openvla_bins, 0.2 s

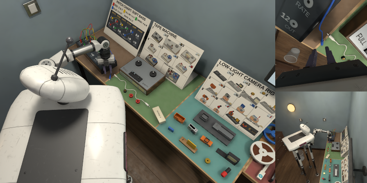R -206 -139 1400, 4 74 67, 99 -12 7, 28. Base. Camera 1129, -1 -58 -82

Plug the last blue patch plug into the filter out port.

131 134 139 127 140 145 65 128 128 128
